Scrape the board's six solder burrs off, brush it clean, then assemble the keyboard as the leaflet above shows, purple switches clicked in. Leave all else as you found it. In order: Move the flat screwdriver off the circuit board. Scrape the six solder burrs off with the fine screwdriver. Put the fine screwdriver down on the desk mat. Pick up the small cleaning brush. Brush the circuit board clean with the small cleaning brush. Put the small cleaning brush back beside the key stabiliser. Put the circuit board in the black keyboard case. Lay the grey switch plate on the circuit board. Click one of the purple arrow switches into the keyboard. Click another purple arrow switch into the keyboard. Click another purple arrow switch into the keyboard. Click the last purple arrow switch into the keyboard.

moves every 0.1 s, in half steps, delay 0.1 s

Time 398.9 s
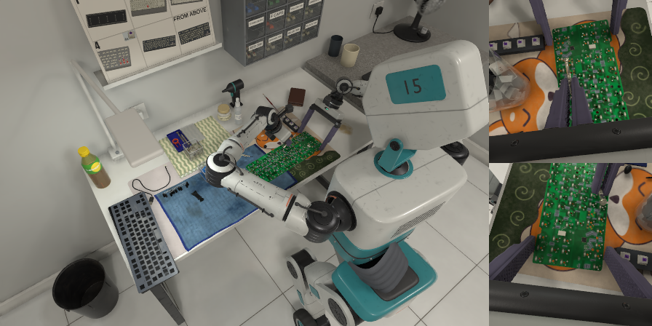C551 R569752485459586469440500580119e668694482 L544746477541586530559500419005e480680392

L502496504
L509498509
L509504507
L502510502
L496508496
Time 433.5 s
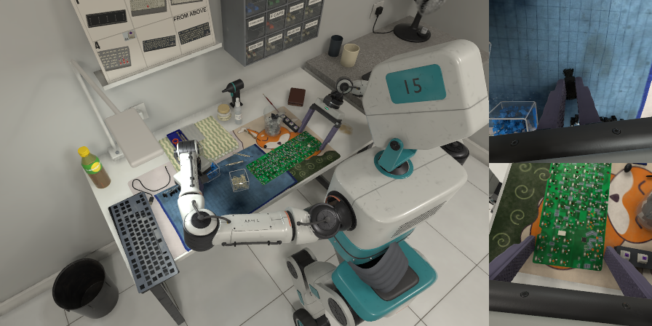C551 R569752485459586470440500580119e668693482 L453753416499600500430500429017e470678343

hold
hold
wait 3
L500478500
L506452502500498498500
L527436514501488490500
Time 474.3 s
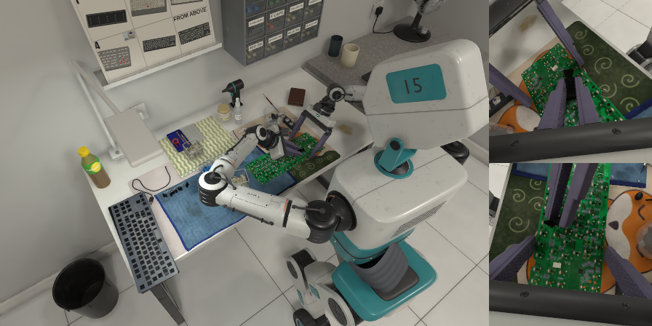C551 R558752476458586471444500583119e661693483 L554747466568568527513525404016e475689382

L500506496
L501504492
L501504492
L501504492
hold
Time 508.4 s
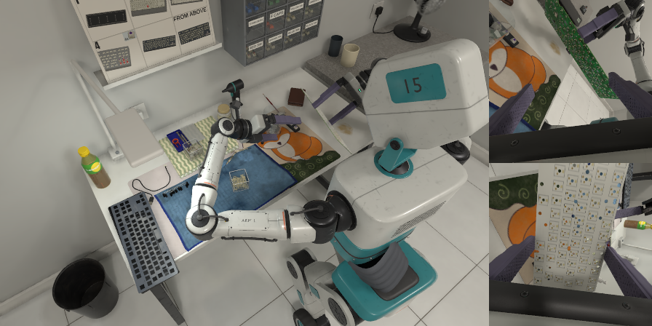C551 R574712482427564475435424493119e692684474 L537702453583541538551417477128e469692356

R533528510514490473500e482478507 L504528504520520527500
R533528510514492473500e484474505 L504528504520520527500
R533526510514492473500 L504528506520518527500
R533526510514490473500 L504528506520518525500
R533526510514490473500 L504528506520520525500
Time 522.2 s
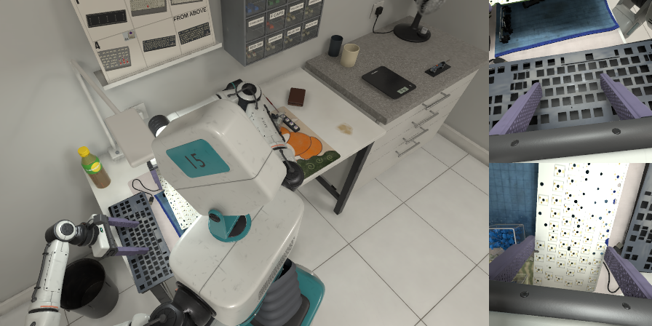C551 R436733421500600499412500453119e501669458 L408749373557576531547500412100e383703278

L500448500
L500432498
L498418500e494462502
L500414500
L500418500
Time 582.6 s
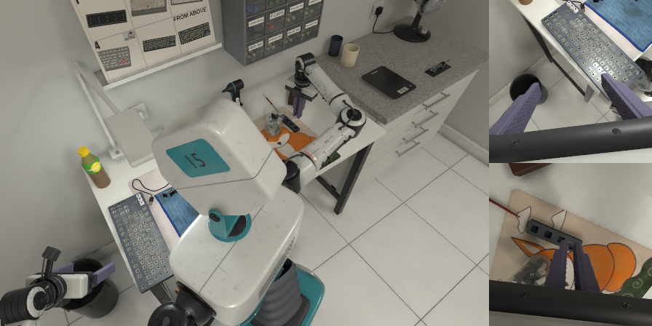C551 R558737506500600501578500438011e587681437 L391713334500582558600500500104e411685227

R482492413498448500500
R446492419498450502500
R417492425496452502500e504506494
R401490432496452500500e493508515
R394492441498454500500e482508533
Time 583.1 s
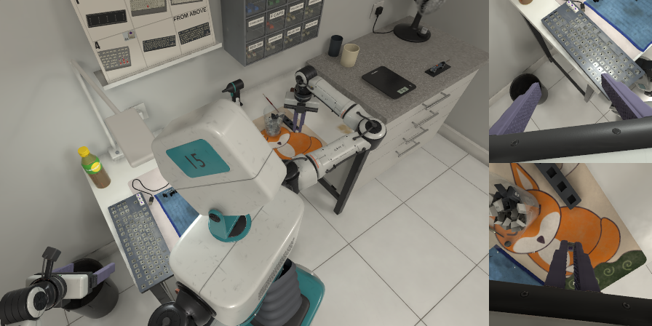C551 R550735483500600501598500481011e596679424 L391713333500582557600500500104e411685227

R388494447498454502500e469510550
R387494453496454502500e458510563
R385494460496454500500e445510574
R382496468498454500500e427516583
R382498472500456502500
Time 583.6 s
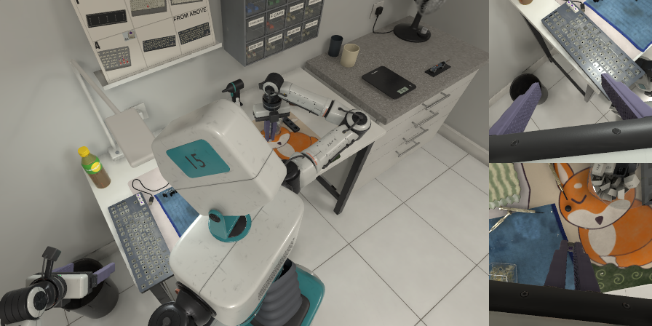C551 R520732469501600499597499525011e586682439 L391713333500582557600500500104e411685228

R382496474500456502500
R384496474498456502500
R384498476498456500500
R382496476500456500500
R382496474500456502500e378508538
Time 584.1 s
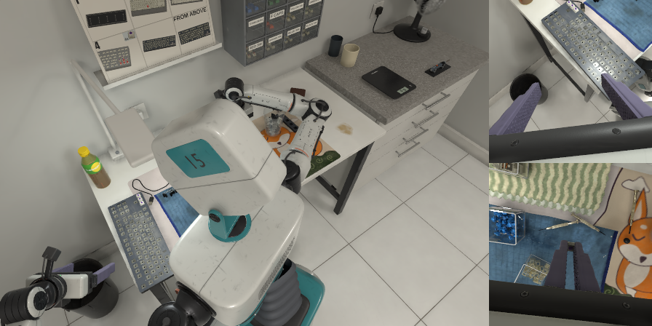C551 R487731462501600499577500564011e558688459 L391713333500582557600500500104e411685228

R384498470500454502500e385494524
R385498466500454502500e393476513 Le500496498
R387502459500456502500e398466503
R392504451500456502500e399472495
R396506443500454502500e401476487
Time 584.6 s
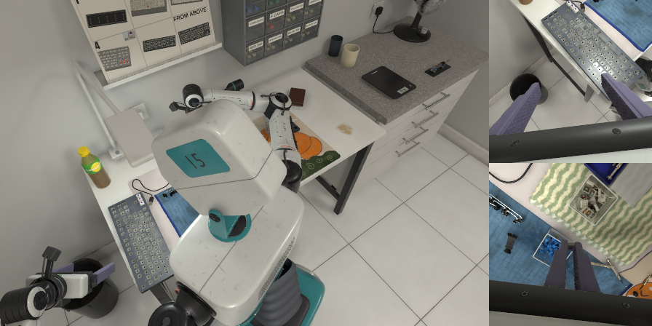C551 R458731454502600499547500589011e524685465 L391713334500582557600500500104e411685228

R399510435500454504500e402476478
R403512430500456504500
R407512428500456502500
R407512426500456502500
R407512426500456502500
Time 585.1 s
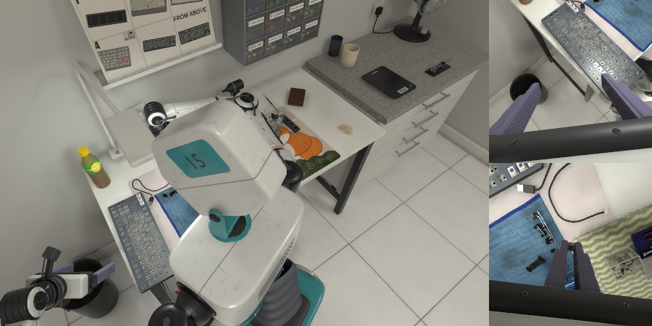C551 R427733434502600500500500600011e496680458 L391713333500582557600500500104e411685228

R405512426500456502500
R407512428498456502500
R411514432498458502500
R428522447500466502500
R449532461500476502500
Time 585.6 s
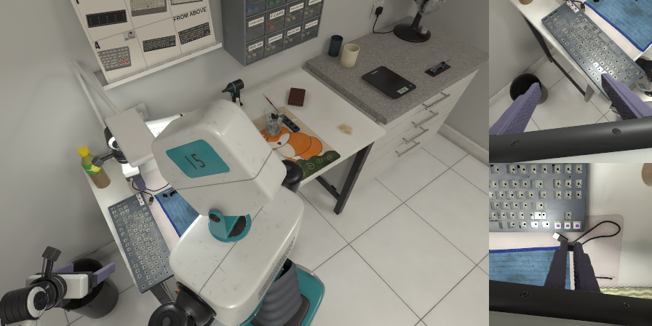C551 R402736414503600500459501591011e470680439 L391713333500582557600500500104e411685228

R473538482500488502500
R492538497
R498528502
R500516502
R500508500
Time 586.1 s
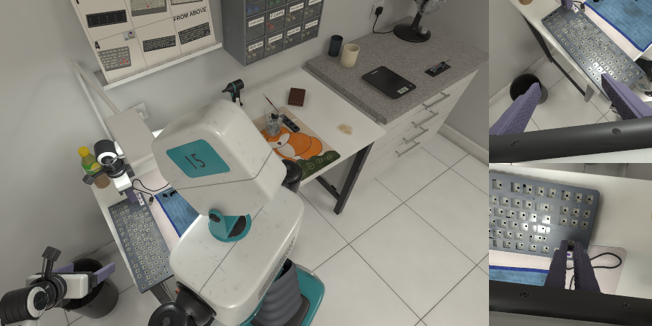C551 R395745409502600501449500586011e464684433 L391713334500582557600500500104e411685228

hold
hold
R502504500
R502508500
R502506500
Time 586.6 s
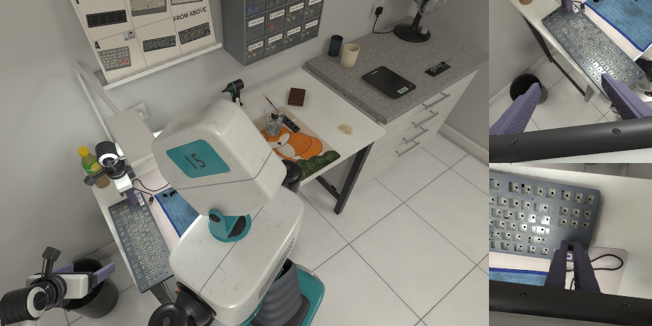C551 R395747409502600501449500586011e464685433 L391713333500582558600500500104e411685228

R502504500
hold
R500502502
hold
hold
hold
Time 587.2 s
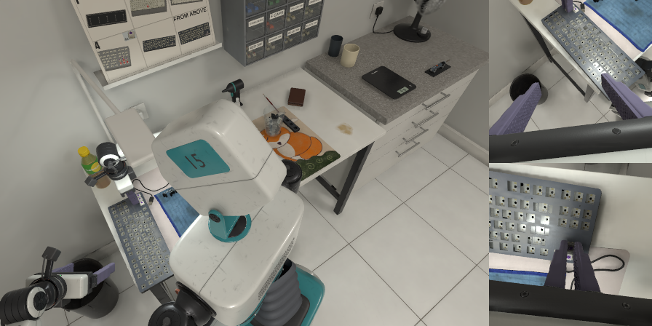C551 R395748409502600501449500586011e465686433 L391713333500582557600500500104e411685228

R500502500
R500504500
R500508500
R500510500
R500514500
R500518500
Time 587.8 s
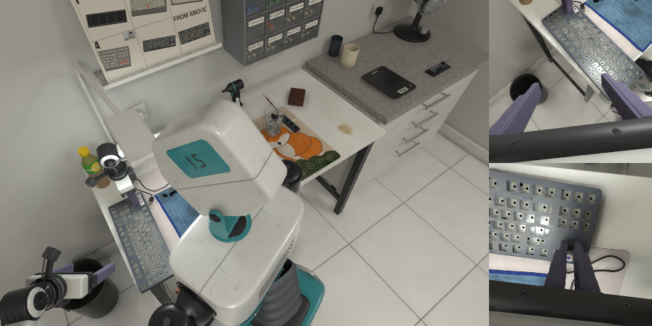C551 R395749409502600501449500586011e465686433 L391713333500582558600500500104e411685228

hold
R500518500
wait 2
R500508500
R498502502
R498500500
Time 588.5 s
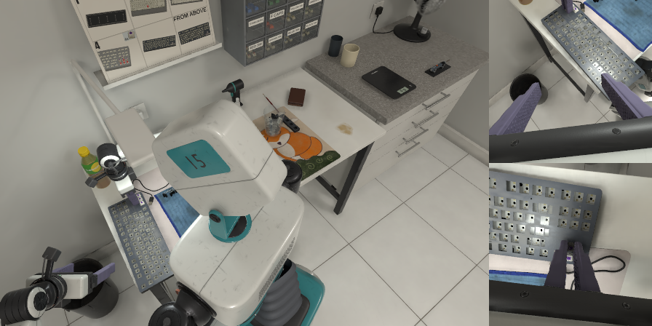C551 R395749409502600501449500586011e465686433 L391713333500582557600500500104e411685227

hold
R500500500
hold
R500500500500500500510
R500500500500500500505
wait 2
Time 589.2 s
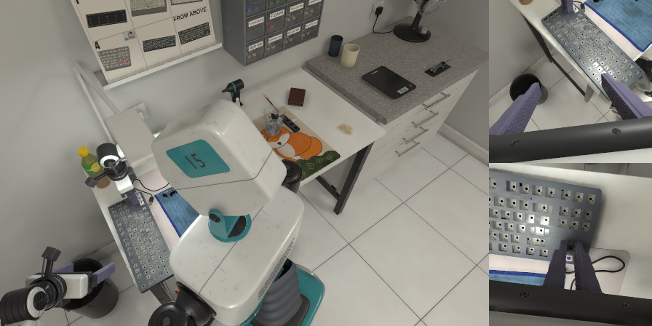C551 R395749409502600501449500586021e464686433 L391713333500582558600500500104e411685228

hold
hold
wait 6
R500494500
R500486500
R500484500
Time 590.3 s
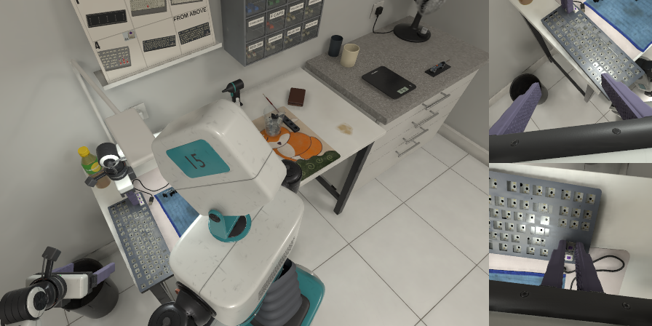C551 R395748409502600501449500586016e464686433 L391713333500582557600500500104e411685228

R500486500
R500492500
hold
hold
R500478500500500500540
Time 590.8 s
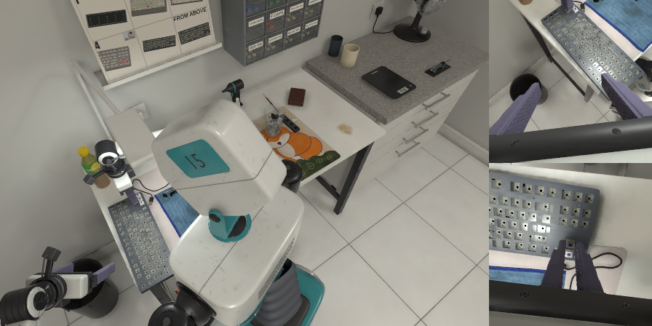C551 R395745409502600501449500586016e464684433 L391713333500582557600500500104e411685228

R504456498500500500540
R519440487500500500540
R534436476500500500540
R544442471500500500521
R544454469
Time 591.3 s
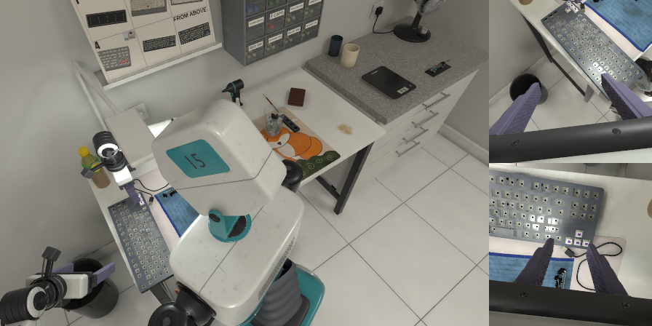C551 R399733406501600501449500586056e466678435 L391713333500582558600500500104e411685228

R534468476e515472511
R525480484e515466507
R513490491
hold
hold
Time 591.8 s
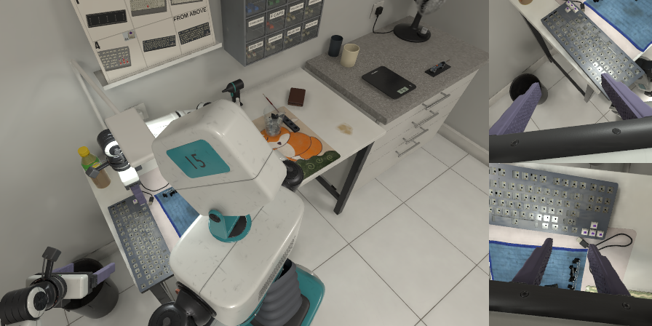C551 R407725400501600501449500586061e470671437 L391713333500582557600500500104e411685227

hold
hold
hold
hold
hold
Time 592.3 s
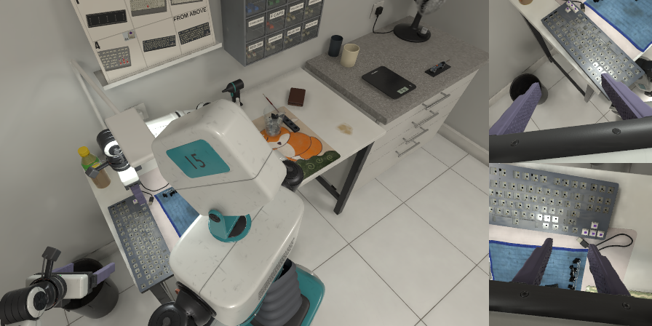C551 R407725400502600501449500586061e470671437 L391713333500582557600500500104e411685228

hold
hold
hold
hold
hold
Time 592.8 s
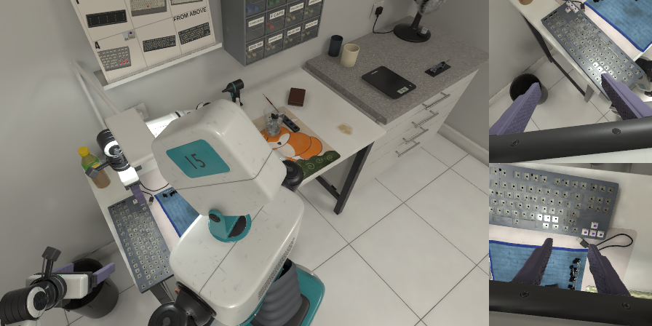C551 R407725400502600501449500586061e470671437 L391713333500582557600500500104e411685228

done
